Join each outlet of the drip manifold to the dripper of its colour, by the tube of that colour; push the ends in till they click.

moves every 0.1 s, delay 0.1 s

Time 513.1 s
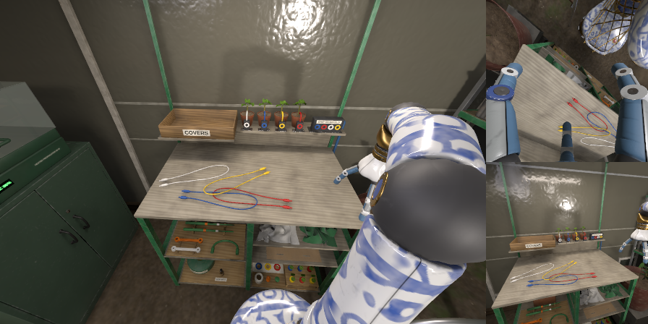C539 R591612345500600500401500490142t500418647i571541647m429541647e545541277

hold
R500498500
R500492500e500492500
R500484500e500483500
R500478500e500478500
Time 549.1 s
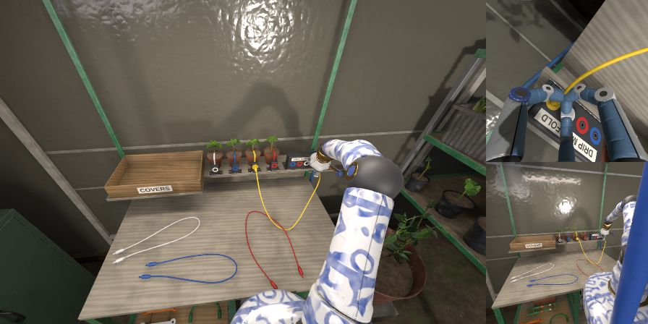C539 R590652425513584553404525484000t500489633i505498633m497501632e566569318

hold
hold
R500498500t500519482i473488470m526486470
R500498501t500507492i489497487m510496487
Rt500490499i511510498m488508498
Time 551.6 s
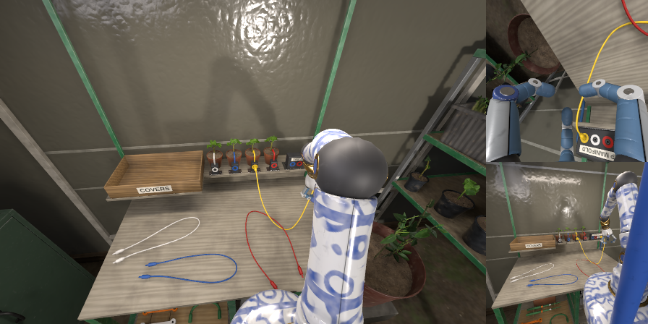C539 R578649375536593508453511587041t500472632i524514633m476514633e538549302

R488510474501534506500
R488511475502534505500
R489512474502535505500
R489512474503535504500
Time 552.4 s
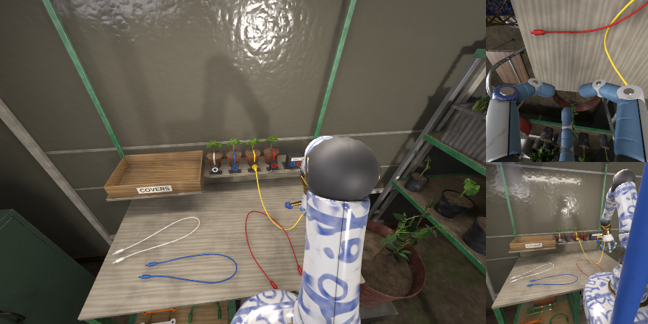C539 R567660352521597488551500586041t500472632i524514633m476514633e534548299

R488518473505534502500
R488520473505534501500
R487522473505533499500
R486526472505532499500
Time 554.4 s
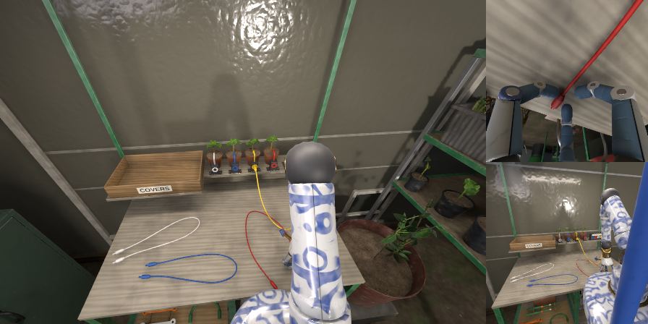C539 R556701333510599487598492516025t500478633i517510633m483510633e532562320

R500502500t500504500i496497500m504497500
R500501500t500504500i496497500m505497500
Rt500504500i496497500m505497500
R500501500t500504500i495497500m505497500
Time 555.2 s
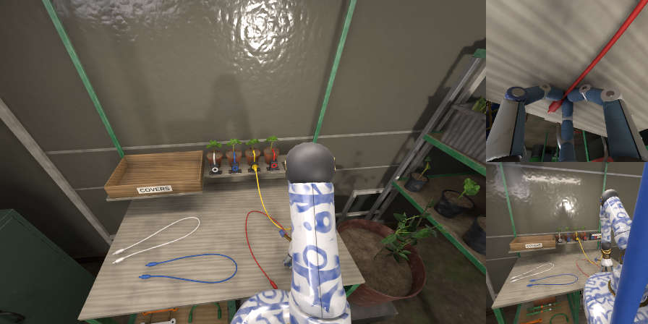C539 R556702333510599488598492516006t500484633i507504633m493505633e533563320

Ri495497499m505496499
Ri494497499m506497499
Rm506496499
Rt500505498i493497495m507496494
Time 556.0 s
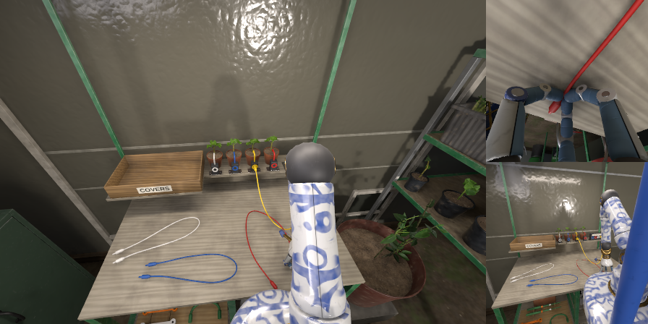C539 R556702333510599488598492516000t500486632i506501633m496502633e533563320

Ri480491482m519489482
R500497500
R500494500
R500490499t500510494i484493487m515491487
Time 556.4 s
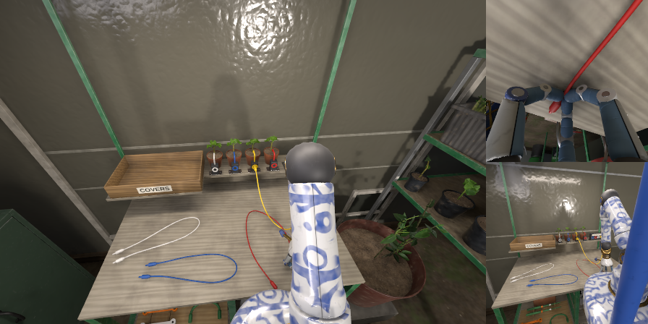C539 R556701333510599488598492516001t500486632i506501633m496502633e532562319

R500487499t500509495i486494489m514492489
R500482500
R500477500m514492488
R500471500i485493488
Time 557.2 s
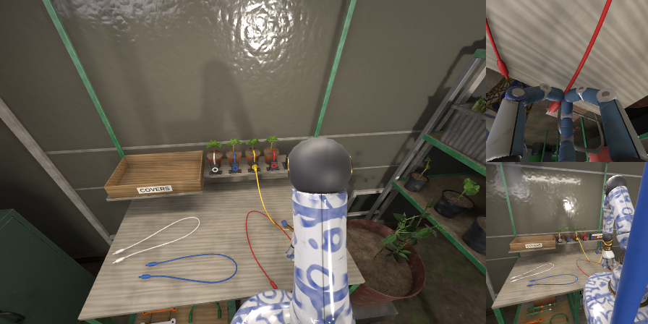C539 R556685333510599488598492516001t500486632i506501633m496502634e529551306

Rt500510494i485493488m514492487
R500499500i484493487m515491487
R500490501t500511493i483492486m516491485
R500480502500499500500
R499472503500493500500
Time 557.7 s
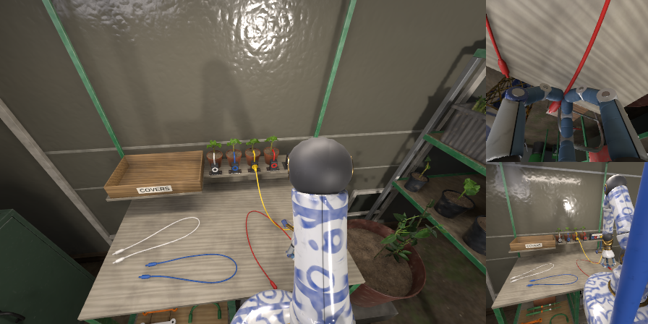C539 R556682333511599488598491516001t500486632i506501633m496503634e529549302

R498467506499486501500
R497466510498477502500t500512492i481491484m518490483
R497468512498470502500t500515490i479490480m520488480
R496471515498467501500t500517488i476488476m523487476
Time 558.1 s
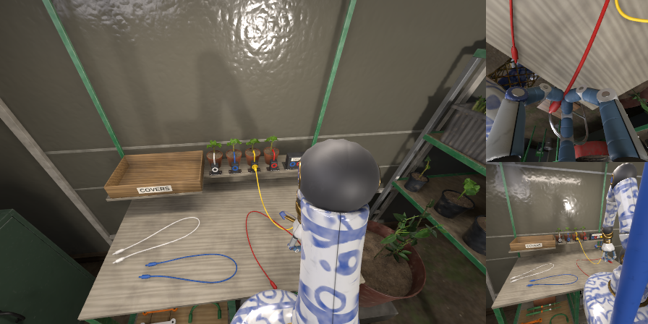C539 R556667336512599490590494542001t500486632i506501633m496503634e531544290

R496475516497467501500t500519486i474487473m525486472
R496478517497467501500t500520484i472486469m527485468
R495481519497468501500t500522482i471485465m528483464
R495482520497467501500
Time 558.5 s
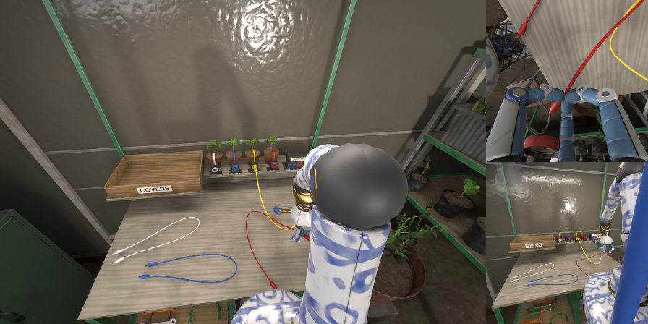C539 R554656343515599493559497581000t500487632i505501633m496502633e532542286

R495484520497467501500
R495486521497467500500m529484464
R495489521498467499500
R494490522498466499500
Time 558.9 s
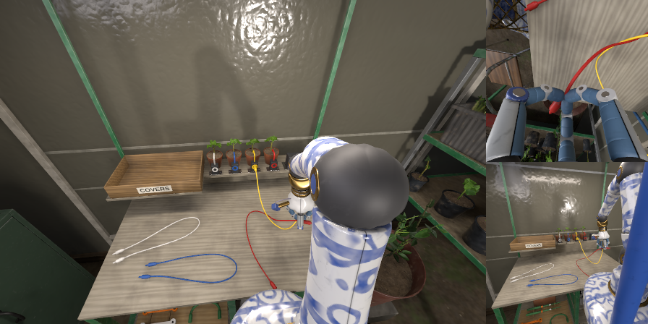C539 R552650353517598496512502599000t500487632i505501633m496502633e532543288

R494491523498467499500
R495492523498467499500m529483464
R494493523498467499500
R494494524498467498500
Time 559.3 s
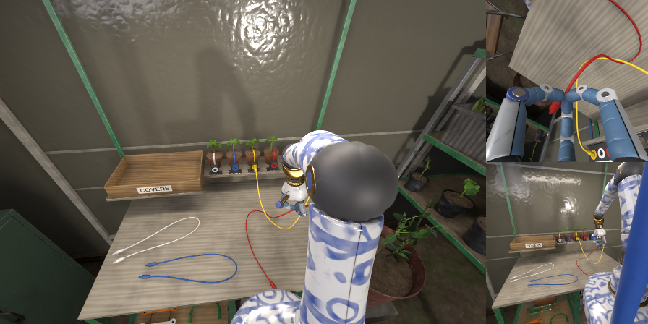C539 R549646363519598502462505593000t500487632i505501633m496502633e532544291

R494496525498466498500
R494498525499466498500
R495499526500467498500t500522481i470485464
R494500527500467498500
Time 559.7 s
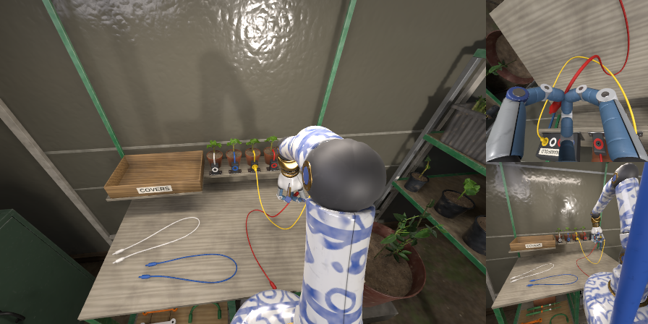C539 R547644374519598509422509562000t500487632i505501633m496502633e532546296

R494501529500467498500
R494503530500467498500
R493505532501467498500
R493509534501471498500
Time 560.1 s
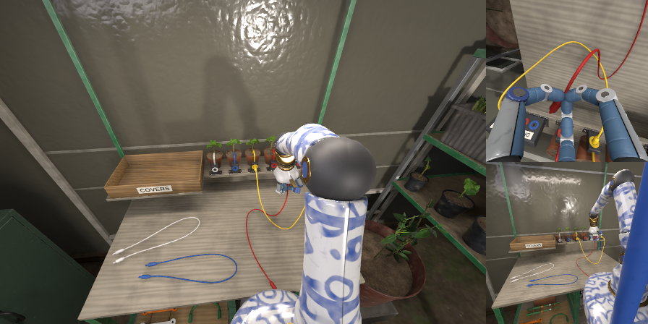C539 R544645387515597518402512517000t500487632i505501633m496502633e535550304

R494512535501477498500
R495515533501487499500
R495516529501495500500
R496514520
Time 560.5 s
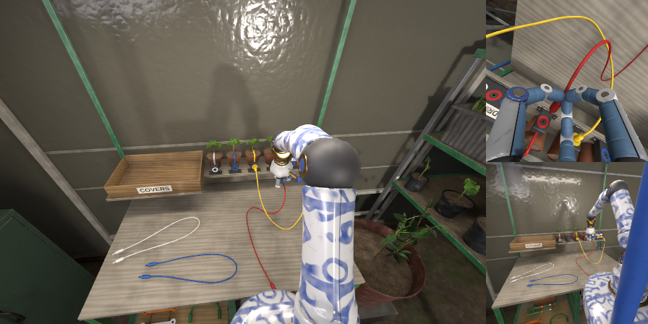C539 R541651402512597522402514489000t500487632i505501633m496502633e536558315

R498510511
R500504504t500521483i471485467m528484466
Rt500518486i474487473m525486473
R500500500501500500500t500515489i478489479m522488479
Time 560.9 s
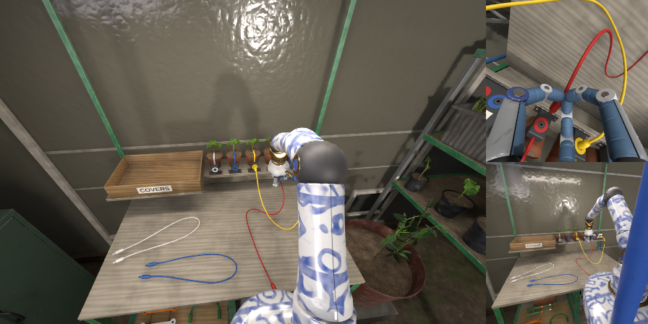C539 R541654406511597522402514489000t500487632i505501633m496502634e536561318

R500500500t500511493i482491485m517490485
hold
hold
Rt500512492
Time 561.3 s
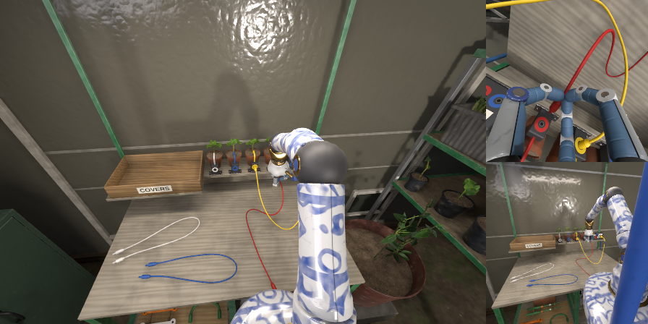C539 R541655407511597523402514489000t500486633i505501634m496502634e536560318

R500499501
R500496509
R499493516500499500500
R498494518
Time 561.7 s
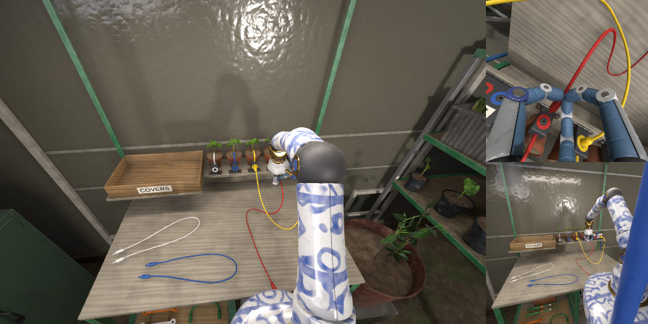C539 R540653410511597523402514488000t500486633i505501634m496502634e536562320

R498497515
R498500511
R498502509
R498503508
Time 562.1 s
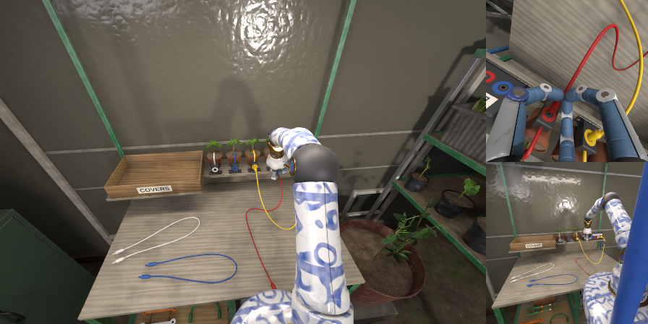C539 R540653415511597523402514488000t500486633i505501634m496502634e536566324

R499503506
R499502505
R499500504502499500500
R499499502506498500500
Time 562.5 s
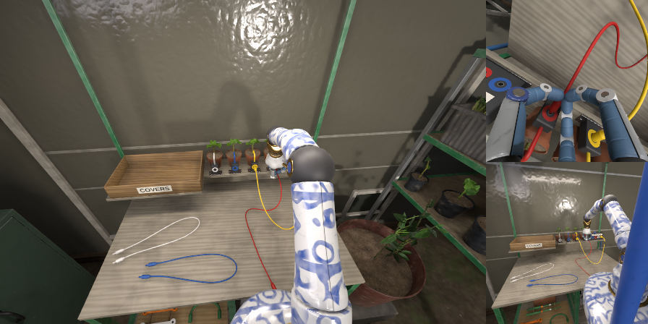C539 R539654418511596524402514488000t500486633i505501634m496502634e536568325

R500497501511498501500
R501495501513498502500t500513491i481491483m519489482
R500495502512497502500t500516489i478489479m522488479
R499497505507498501500t500518487i476488475m524486475
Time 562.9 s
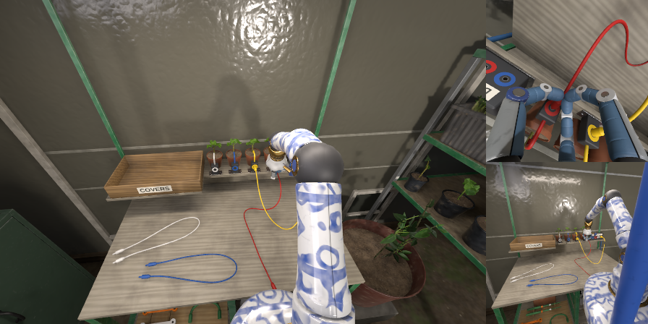C539 R539652419508591540402515487000t500486633i505501634m496502634e537562319

R498500507t500520484i474487471m526485470
Rt500522482i472485467m528484466
R498499504t500523480i470485463m529483462
Rm529483463
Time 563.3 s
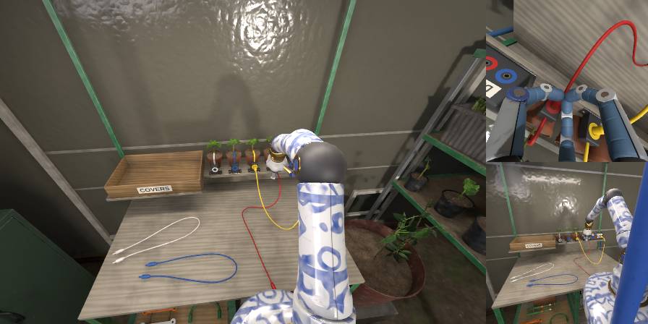C539 R539652420508590542402515487000t500486633i505501634m496502634e537562320

hold
hold
Rt500523480
hold
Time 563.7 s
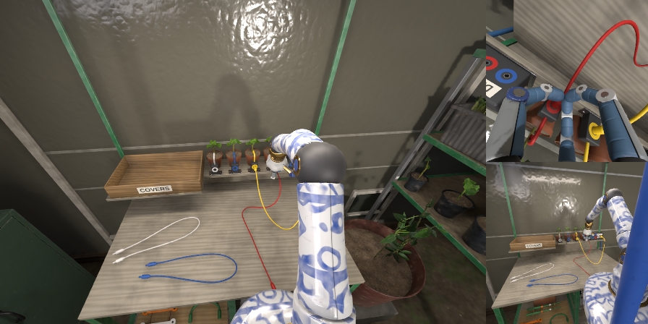C539 R539652420508590542402515487000t500487633i505501634m496502634e537562320

Ri470484463
R498499507
R497500510
R496500511
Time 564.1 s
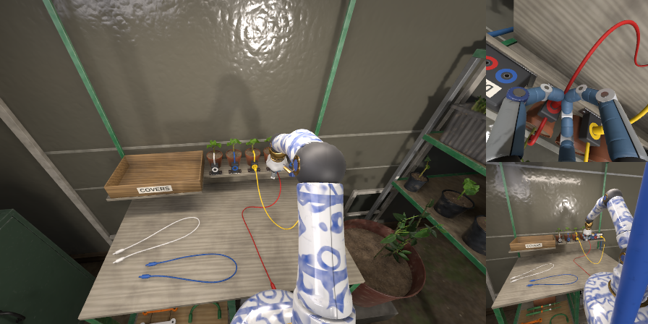C539 R539652421508591542402515487000t500487633i505501634m496502634e537563321

R495500511
R497498510m529483463
R498497511
R500497511
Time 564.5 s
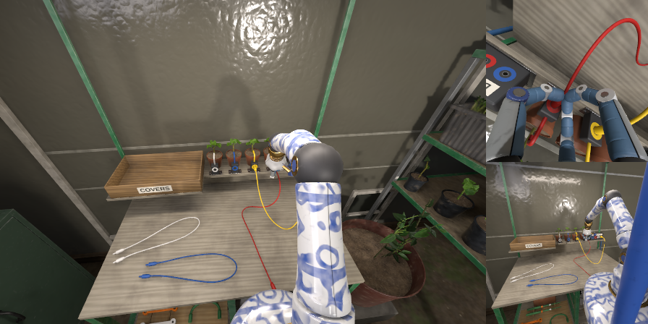C539 R539653422508591541402515487000t500487633i505501633m496502633e537564322

R501499511
R500500511
R498502511t500522481i471485465m528483465
R496501511t500520484i472486470m526484470
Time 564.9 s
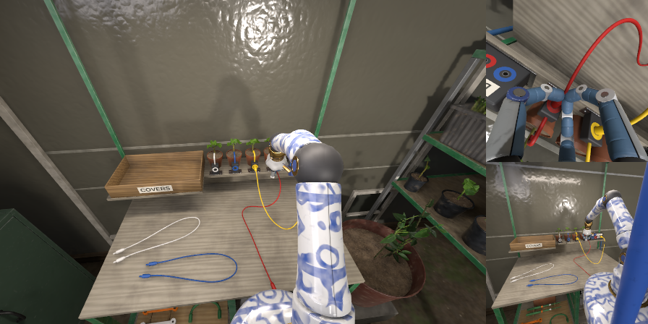C539 R539653422508591542402515487000t500487632i505501633m496503633e537564322

R495499511t500518486i475487474m524486474
R496499511t500516488i477488478m522487478
R498499511t500514490i480490482m519489482
R500499508t500511493i483492486m516490486
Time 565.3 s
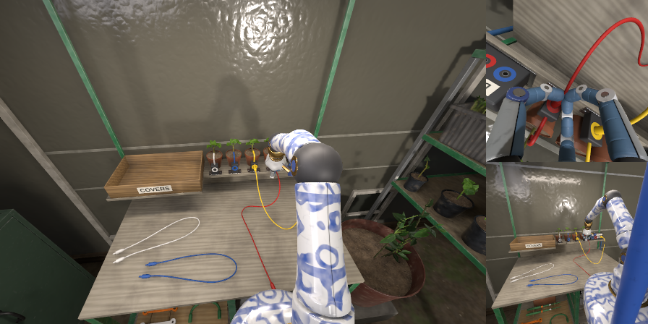C539 R538653422508591541402515487000t500487633i505501634m496503633e536564322

R500498504t500509495i486494490m513492490
R500498500t500506496i489496493m510494493
R501498497t500505497i491497495m508495495
R501499497
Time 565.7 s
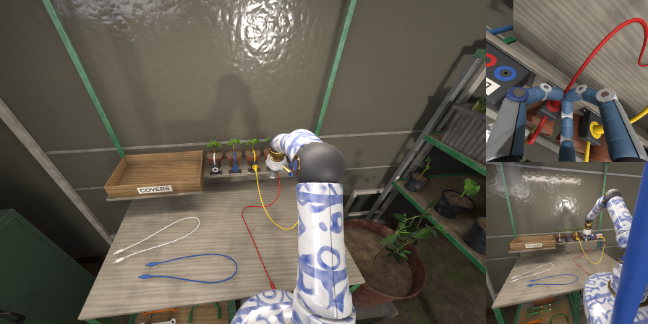C539 R539652420508590542402515487001t500485634i505501635m495503634e537562319

hold
Rt500506496i490496493m509495493
Rt500507495i489496492m510494492
Rm511494492
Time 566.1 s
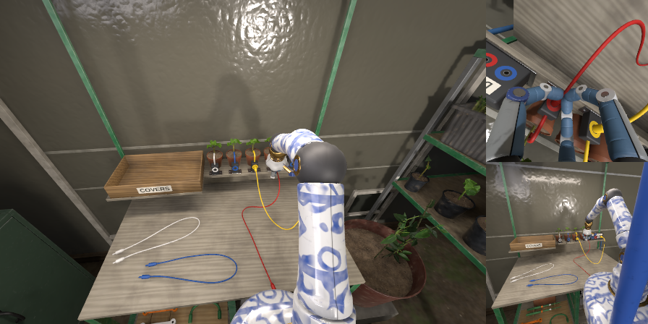C539 R539652420508590542402515487001t500485634i505501635m495502634e537562319

Rt500508494i488495491m512494491
R501500498i487495490m512493490
Rt500509494i487494490m513493490
Rt500510493i486494489m514492489
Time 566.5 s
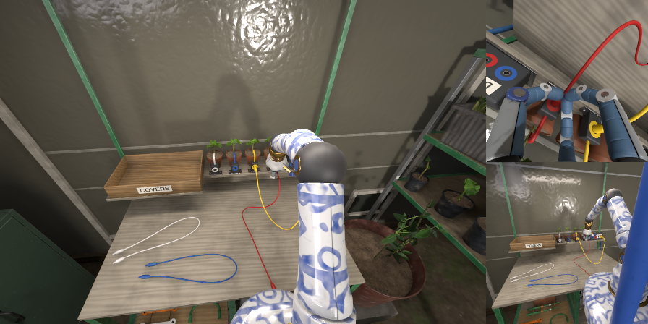C539 R539652420508590542402515486001t500485634i505501635m495502634e537562319

Ri485493488m514492488
R501500499t500509493i487495489m512493489
R501500500t500501496i499501494m501500495
Rt500491498i513509498m487508498
Rt500486500i519512499m481511499
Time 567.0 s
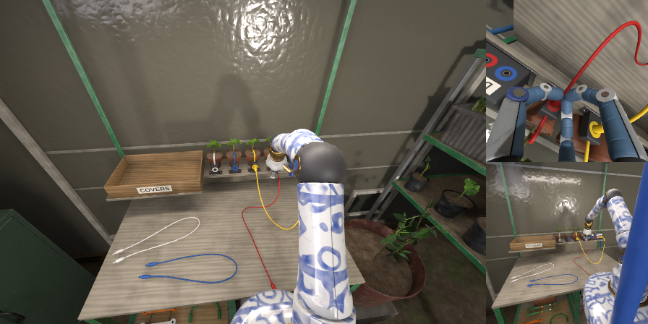C539 R539652421508590542402515487003t500485633i506502633m494503632e537562319

R500499498t500486502i519512501m482510501
R500499496t500493501i511507501m489506501
R501498492t500499499i504503500
R501495488t500501499
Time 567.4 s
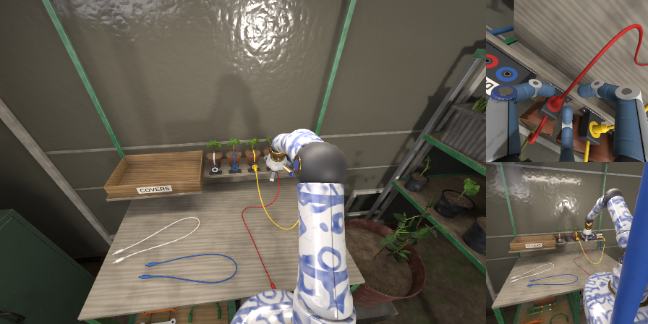C539 R539652419508590542402515487040t500471633i525514633m476514633e537561318

R501491485
R502487484
R502485481500502500500
R502486477499505500500
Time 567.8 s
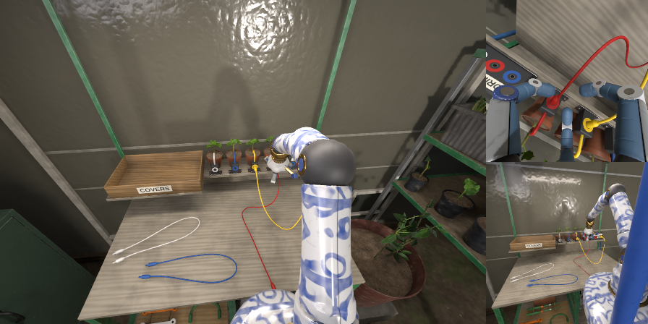C539 R540648413508590542402515487041t500472633i525514633m476514633e537555311

R500489471499510501500
R498494465498518502500
R497498461498525503500
R496501460498530503500
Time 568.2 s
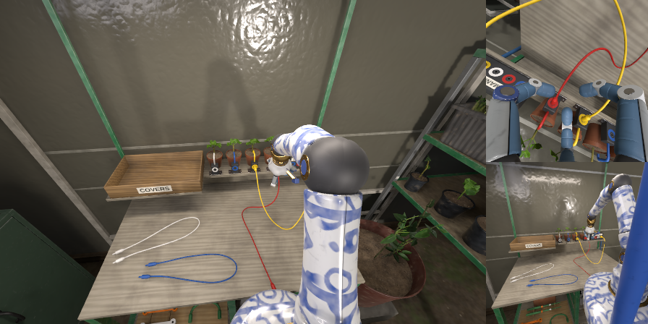C539 R539644399514591539401513507041t500472633i525514633m476514633e532548301

R495503461498532503500
R495505464498532503500
R495506466499532503500
R495507467499532504500
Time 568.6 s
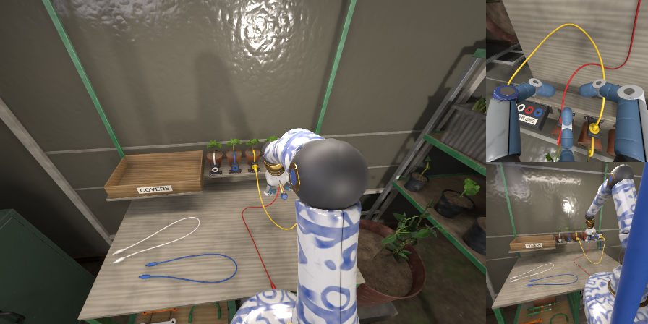C539 R538645382525593528414508551041t500472633i525514633m475514633e526545294

R495508468500532504500
R496509469500532503500
R495510470501532503500
R495510471501532503500
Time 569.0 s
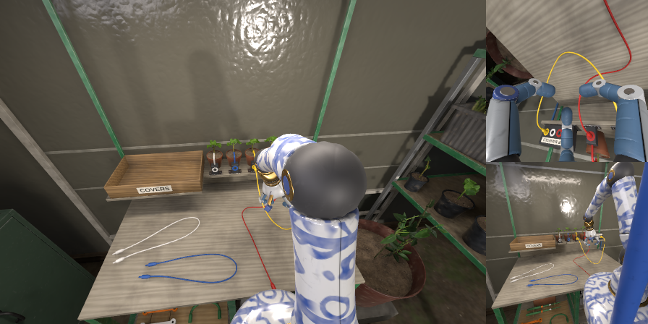C539 R536649368531594515448503585041t500472633i525514633m475514633e524544290

R496510471502532503500
R496511471502532503500
R495512471502533503500
R495513472503532502500
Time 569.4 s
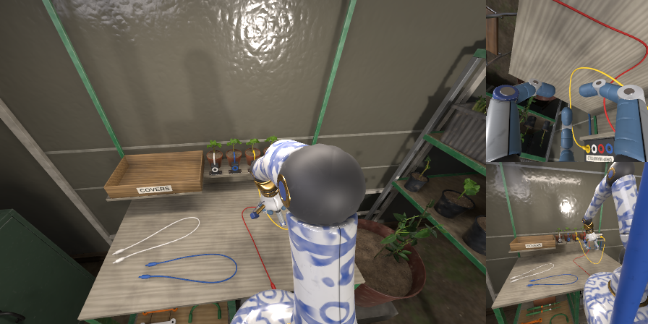C539 R533654355531595504494498600041t500472633i525514633m475514633e522544289

R496514471503532502500
R496514471503532502500
R495515471503532501500
R495517471504531500500
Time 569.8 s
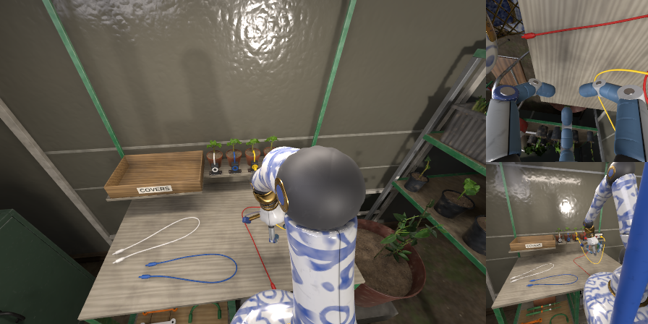C539 R531660342528596494541494591041t500472633i525514633m475514633e521543287

R495519470504531500500
R495521469503531500500
R495524470503530499500
R495528471503529499500
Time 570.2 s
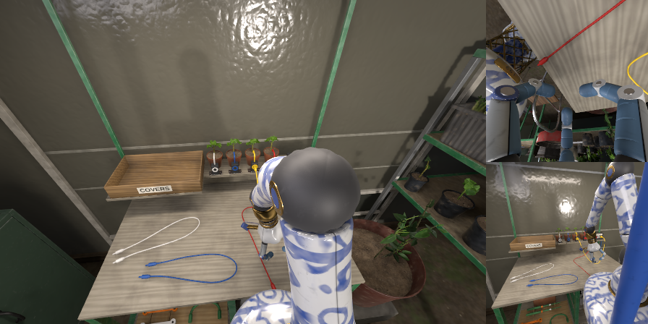C539 R529669328524596487578489562041t500472633i525514633m475514633e518544288

R496530473503524499500
R497529480502515499500e482511516
R498526487501507500500e483512517
R499520493
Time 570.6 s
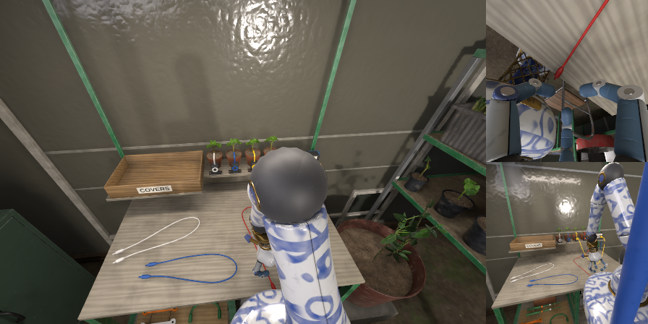C539 R527683318521596484593485535041t500472633i525514633m475514633e511549294

R500512497
R500505499
hold
hold
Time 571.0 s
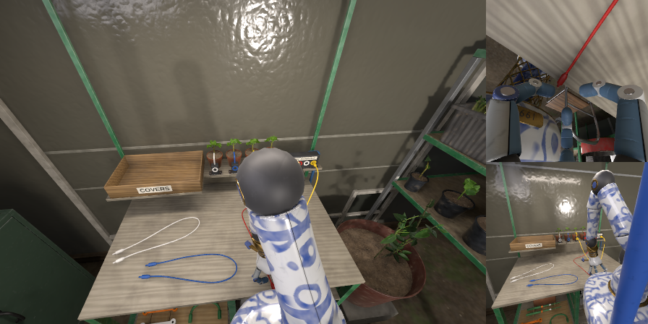C539 R527687317521596484593486534041t500472633i525514633m475514633e509551297

hold
R501512503499501500500t500505500i496497500m505497500
R501525505
R501528505t500505500i496497500
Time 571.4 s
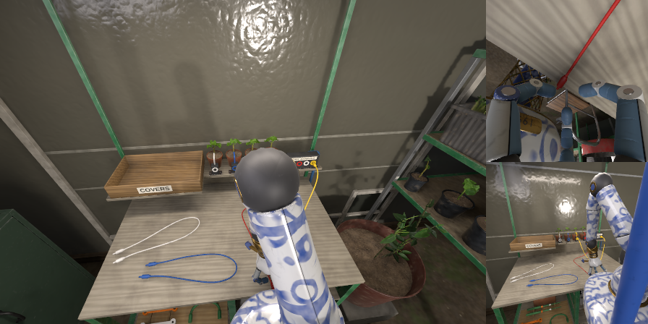C539 R527693318521596483593486534034t500476633i522513633m479512633e507555303

R502524502t500503500i495498500m505497500
R502517500t500502500i495498500m505497500
R501511500t500503500i495498500
R500505500t500503500i496497500m505497500
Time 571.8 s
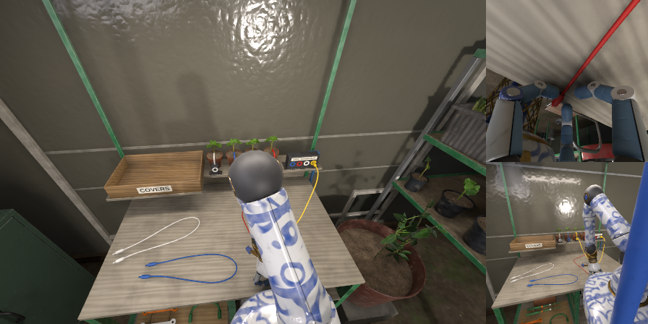C539 R527701318521596483593486534024t500479633i517510633m484509633e505561311

R500502500t500504500i496497500m505497500
R500501500t500504500i496497500m505497500
R500501500t500504500i495497500m505497500
R500501500t500504500i495498500m505497500
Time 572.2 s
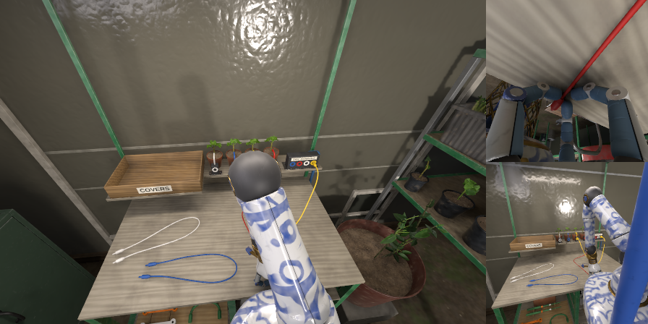C539 R527702318520596483593486534013t500484633i512507633m489506633e505562312

Rt500504500i495498500m505497500
Rt500504500i495497499m505497499
R501501500t500499500i495497500m505497499
Ri495497500m505496499
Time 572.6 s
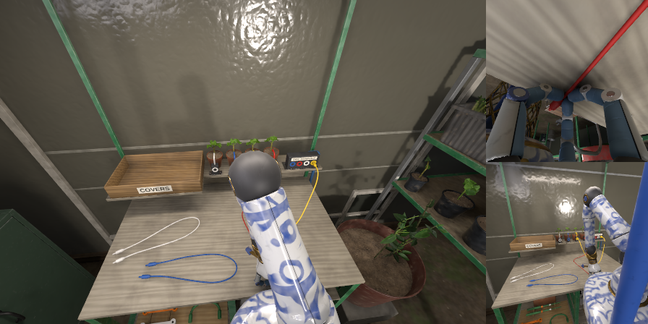C539 R527702318520596483593486534005t500486633i508505633m494505634e505562312

Ri495497499m505496499
Ri494497499m506496499
Ri494497499
hold
